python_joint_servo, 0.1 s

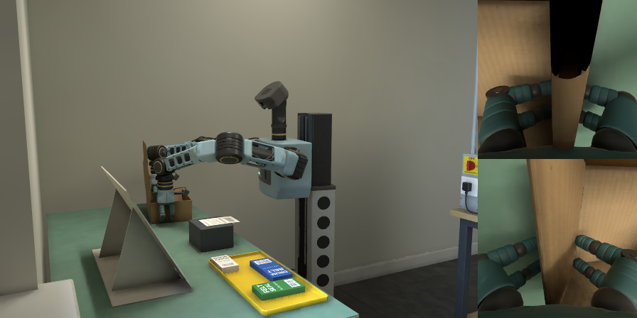R joints 93 27 -92 74 -81 86 132, 554 -106 24, -1 13 -99, -7 99 13, 39, tips 19 -26 113, 19 30 117, -19 29 117, -19 -26 113. L joints 110 22 -121 80 -66 71 144, 535 106 0, 0 -2 -100, -8 100 -2, 3, tips 19 13 107, 19 -6 107, -19 -6 107, -19 13 107. Torso joints 536. Base. Camera 590 1737 456, -20 -97 -13, -98 21 -1
right.servo_j([1.630, 0.474, -1.600, 1.286, -1.421, 1.496, 2.304])
right.gripper.move(0.039)
right.move_thumb(0.019, -0.026, 0.113)
right.move_index(0.019, 0.030, 0.117)
right.move_middle(-0.019, 0.029, 0.117)
right.move_ring(-0.019, -0.026, 0.113)
left.servo_j([1.927, 0.381, -2.105, 1.396, -1.150, 1.245, 2.507])
left.gripper.move(0.003)
left.move_thumb(0.019, 0.013, 0.107)
left.move_index(0.019, -0.006, 0.107)
left.move_middle(-0.019, -0.006, 0.107)
left.move_ring(-0.019, 0.013, 0.107)
torso.move(0.536)
base.move(0.000, 0.000, 0.000)

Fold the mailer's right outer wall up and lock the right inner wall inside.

right.servo_j([1.642, 0.428, -1.650, 1.265, -1.475, 1.528, 2.327])
right.gripper.move(0.035)
right.move_thumb(0.019, -0.025, 0.112)
right.move_index(0.019, 0.026, 0.115)
right.move_middle(-0.019, 0.026, 0.115)
right.move_ring(-0.019, -0.023, 0.112)
left.servo_j([1.916, 0.373, -2.109, 1.385, -1.149, 1.244, 2.503])
left.gripper.move(0.000)
left.move_thumb(0.019, 0.000, 0.095)
left.move_index(0.019, 0.011, 0.088)
left.move_middle(-0.019, 0.011, 0.089)
left.move_ring(-0.019, -0.006, 0.089)
